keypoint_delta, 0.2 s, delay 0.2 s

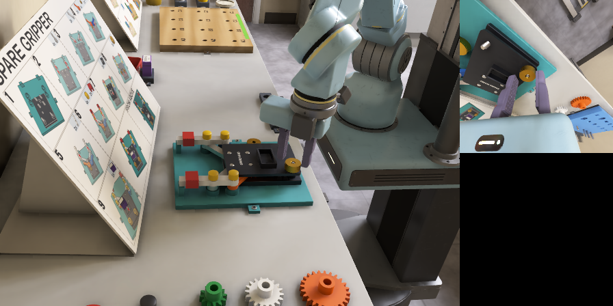R 148 426 637, 0 100 0, 88 0 -47, 31. Camera 1337, 4 55 83, 100 -7 0

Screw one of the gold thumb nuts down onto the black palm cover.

R501500512496500459502500542
